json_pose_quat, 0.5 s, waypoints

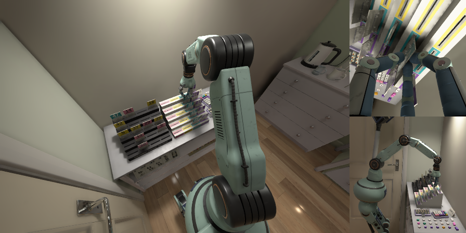R 527 -189 984, -5 1 -100, 100 1 -5, 8, tips 0 -14 146, 10 6 145, -9 5 145. Base. Head -29 52. Camera 38 174 1525, 54 -30 -79, -48 -88 0
{"arm": {"position": [0.527, -0.189, 0.984], "rotation": [0.019, -0.705, -0.709, 0.015], "gripper": 0.008, "thumb": [0.000, -0.014, 0.146], "index": [0.010, 0.006, 0.145], "middle": [-0.009, 0.005, 0.145]}, "base": [0.000, 0.000, 0.000], "head": [-0.503, 0.904]}

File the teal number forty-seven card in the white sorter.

{"arm": {"position": [0.527, -0.189, 0.986], "gripper": 0.019, "thumb": [0.000, -0.017, 0.146], "index": [0.015, 0.009, 0.146], "middle": [-0.015, 0.009, 0.146]}, "head": [-0.502, 0.904]}
